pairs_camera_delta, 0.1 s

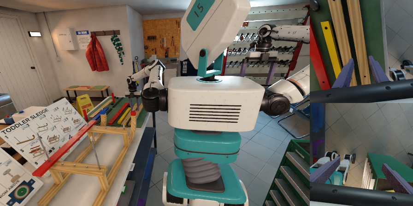R 561 -117 795, 4 92 40, 99 2 -15, 128. L -169 54 1205, 5 91 40, 98 3 -18, 46. Base. Camera 602, -4 -92 -40

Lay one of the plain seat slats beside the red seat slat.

R: position x=+0 y=+0 z=+0 | L: position x=+2 y=+21 z=+9 rotation rx=+0.1 ry=-0.1 rz=+0.0 | base forward=+0 left=+0 turn_left=+0.0
